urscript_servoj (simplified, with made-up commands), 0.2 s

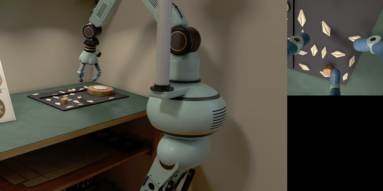R joints -9 35 109 -13 22 -143, 505 65 122, 17 -5 -98, -94 28 -17, 70, tips 0 -51 147, 33 19 140, -34 20 141. Torso joints 314. Base. Camera -804 1252 518, 60 -76 -25, -77 -63 9
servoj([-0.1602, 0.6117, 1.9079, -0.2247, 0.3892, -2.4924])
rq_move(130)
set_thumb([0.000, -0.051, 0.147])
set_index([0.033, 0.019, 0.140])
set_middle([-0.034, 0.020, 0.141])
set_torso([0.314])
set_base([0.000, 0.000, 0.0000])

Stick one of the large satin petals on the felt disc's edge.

servoj([-0.1453, 0.6758, 1.8096, -0.1421, 0.4579, -2.5845])
rq_move(167)
set_thumb([0.000, -0.040, 0.142])
set_index([0.023, 0.013, 0.133])
set_middle([-0.023, 0.014, 0.133])
set_base([0.000, 0.000, 0.0001])
